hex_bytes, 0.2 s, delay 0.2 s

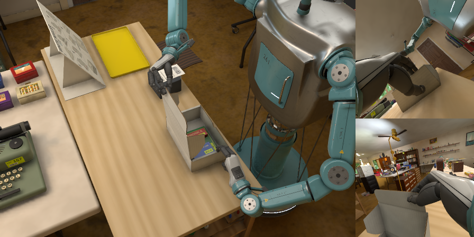R -49 868 869, 21 52 -83, -87 -28 -40, 0, tips 17 38 125, 21 52 126, 4 51 123. L 161 1082 736, -35 55 76, 22 84 -50, 46, tips 15 -16 124, 21 -77 125, 4 -77 125. Base. Camera 1899, 0 76 65, 100 1 0

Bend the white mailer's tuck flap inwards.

80B76E7F76FB813679FFF7F1802801800800800800800800800800800800800800AB8800800800800800800800800800800800800
